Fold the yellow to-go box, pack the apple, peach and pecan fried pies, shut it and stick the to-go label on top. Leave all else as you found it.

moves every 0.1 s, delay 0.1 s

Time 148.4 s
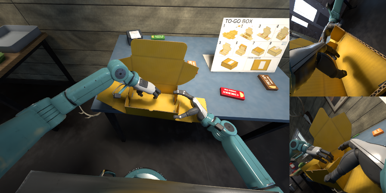C554 R534615320401512511508477597096t516488622i521606623m507613621e592607222 L503618336509596527401505515054t515487625i521419625m504418625e418584289 E504554

Rm497497501 L487460499502505488500t500501500
Rt499501500i500502499m497498501 L469467505503505487500
Rt499499500 L458475508503506487500
Rt499498499i500503499m497499501 L454479509503506488500
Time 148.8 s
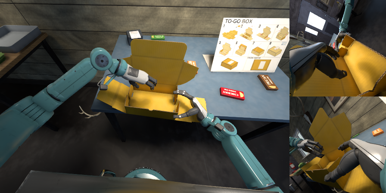C554 R534615320401512511508477597096t516489622i521606623m507612621e592607222 L495601336527591530405521523055t515488625i521418625m504418625e410581288 E504554

Rt499498499i500503499 L453481510503505488500
Rt499499500 L452483510503505488500
Rt499499500i500502500m497499501 L451491509503506487500
L449499507503506487500
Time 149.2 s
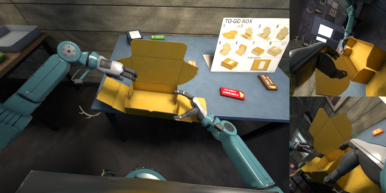C554 R534615320401512511508477597096t516484621i521609622m507613621e592607222 L476593340546583531412536532055t515488625i521418625m504418625e397580281 E504554

L448507505503505488500
Rt499501500 L448512504502505488500
L449515504502506488500e494501493
Rt499501500 L450518505503506488500e499499500
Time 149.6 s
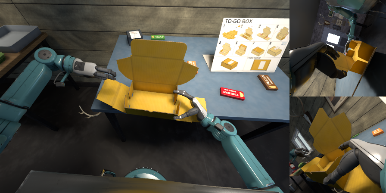C554 R534615320401512511508477597096t516483620i521610622m507614622e592607222 L454595342563571530424550540055t515488625i521418625m504418625e392581273 E504554

L455526506503505490500
Ri500501499 L463536505502504491500
L477544503
L491545502500501499500
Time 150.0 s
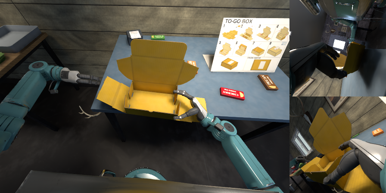C554 R534615320401512511508477597096t516483620i521610622m507614622e592607222 L437606343575559529435560547055t515488625i521418625m504418625e394581276 E504554

L510537499
L523525497
L519513497
R500503501 L508505499
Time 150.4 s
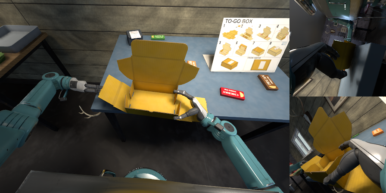C554 R534615320401512511508477597096t516483620i521611621m507614622e592607222 L441619343576559529436560548055t515488625i521418625m504418625e400585279 E504554

hold
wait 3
L499500500
hold
hold
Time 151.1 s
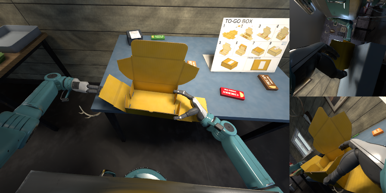C554 R534615320401512511508477597096t516483620i521611621m507614622e592607222 L442619343575559529435559548055t515488625i521418625m504418625e401586278 E504554

L500500500
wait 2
Rt499507503i500496502m497496501
Rt499517504i499490503m497493501
R500503502t500527505i499483504m497489502
